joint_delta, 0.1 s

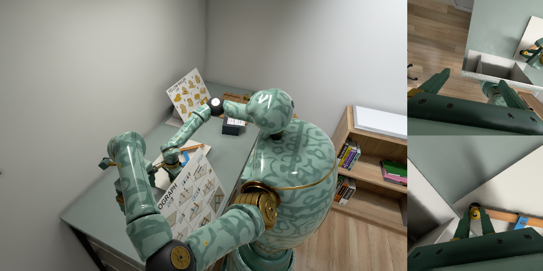R joints 109 -5 -120 74 -92 75 -19, 499 49 58, 0 0 -100, 94 -35 0, 22. L joints 152 64 -117 108 163 -129 89, 417 343 345, 0 0 -100, 0 -100 0, 110. Torso joints 277. Base. Camera 63 645 937, 33 -71 -63, -90 -43 1

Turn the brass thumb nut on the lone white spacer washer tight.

R506496491499513492761492 L501499500499501499500500 B500500500
